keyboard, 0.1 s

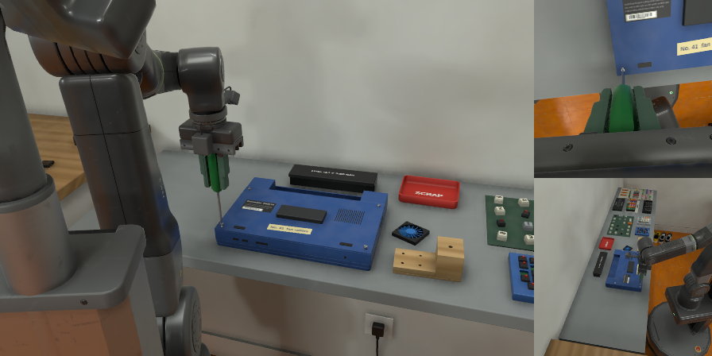R -125 469 872, 0 100 0, 93 0 -36, 24. Base. Camera 1438, -3 47 88, 100 5 0

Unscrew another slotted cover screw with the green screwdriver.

> q12 x24
